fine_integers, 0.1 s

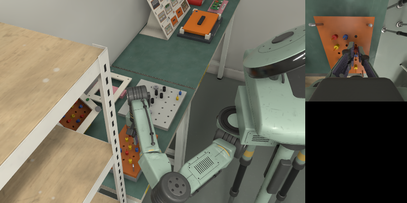R 574 -53 67, 0 0 -100, -95 32 0, 10. Base. Camera 451 755 1094, 6 -71 -71, -100 -8 0
57415,-5310,6688,18341,-25447,-15,990,0,0,0

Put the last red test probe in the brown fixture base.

57419,-5306,6468,18342,-25443,-16,0,-12,14,0
